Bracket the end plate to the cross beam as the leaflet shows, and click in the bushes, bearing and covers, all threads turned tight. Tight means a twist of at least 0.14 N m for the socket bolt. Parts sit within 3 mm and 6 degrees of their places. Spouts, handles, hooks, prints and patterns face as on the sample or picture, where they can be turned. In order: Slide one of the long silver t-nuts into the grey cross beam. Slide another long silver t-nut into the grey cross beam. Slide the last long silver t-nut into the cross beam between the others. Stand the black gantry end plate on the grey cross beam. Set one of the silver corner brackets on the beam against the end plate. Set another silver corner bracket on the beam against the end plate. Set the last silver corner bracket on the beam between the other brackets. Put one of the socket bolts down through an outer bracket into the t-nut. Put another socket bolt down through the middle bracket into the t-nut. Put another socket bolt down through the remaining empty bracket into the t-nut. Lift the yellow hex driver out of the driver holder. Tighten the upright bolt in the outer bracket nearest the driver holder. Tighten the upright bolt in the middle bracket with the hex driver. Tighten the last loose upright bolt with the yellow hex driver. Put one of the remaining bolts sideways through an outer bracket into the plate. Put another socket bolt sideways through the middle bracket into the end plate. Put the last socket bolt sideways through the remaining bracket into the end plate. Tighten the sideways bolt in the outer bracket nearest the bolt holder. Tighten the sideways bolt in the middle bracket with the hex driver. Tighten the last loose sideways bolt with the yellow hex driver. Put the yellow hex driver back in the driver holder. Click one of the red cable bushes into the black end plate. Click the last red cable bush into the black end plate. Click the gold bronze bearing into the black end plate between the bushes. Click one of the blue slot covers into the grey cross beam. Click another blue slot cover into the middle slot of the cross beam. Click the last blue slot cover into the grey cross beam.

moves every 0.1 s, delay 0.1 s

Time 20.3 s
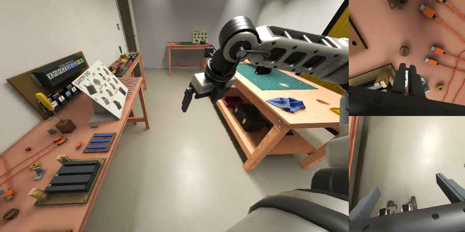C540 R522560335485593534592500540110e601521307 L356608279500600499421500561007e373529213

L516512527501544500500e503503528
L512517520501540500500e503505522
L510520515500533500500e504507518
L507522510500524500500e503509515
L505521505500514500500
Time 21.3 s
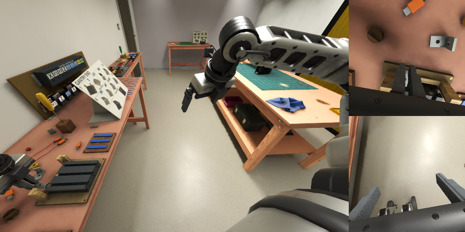C540 R522560335485593534592500540110e601521307 L366624294500600500497500600007e376535231

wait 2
L501500500
L503500500501501499500
L505500500
L505500500500501500500
L506500500500501500500
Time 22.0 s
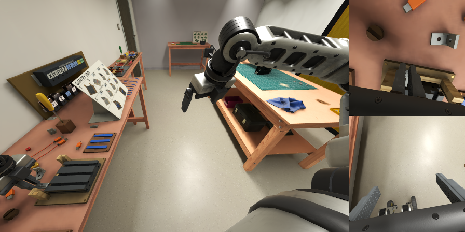C540 R522560335485593534592500540110e601521307 L367624294501600500498500600007e376535230

L506500500
L505500500
L505500500
L505500500
hold
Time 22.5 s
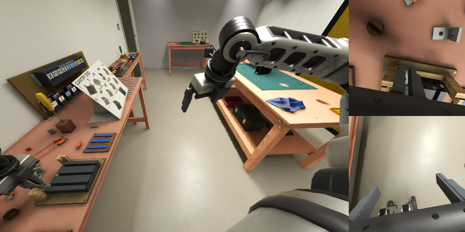C540 R522560335485593534592500540110e601521307 L370624294501600501499499600007e376535230

L501500500
hold
hold
L500500500500500500516
hold
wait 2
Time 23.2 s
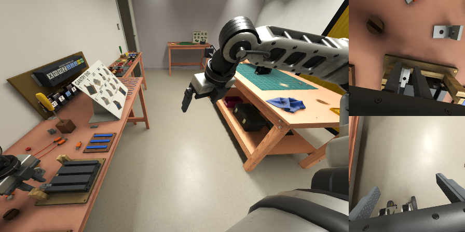C540 R522560335485593534592500540110e601521307 L371624294501600501499499600023e376535230

L499500500
L498501500
L496502500
L494503500
L494503500
L495502500
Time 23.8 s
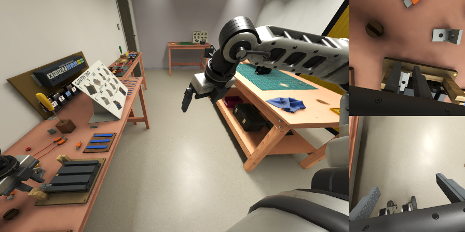C540 R522560335485593534592500540110e601521307 L369625294501600500499500600023e376536230

L497501501
L498500503
L499500506
L500500509
L500500510
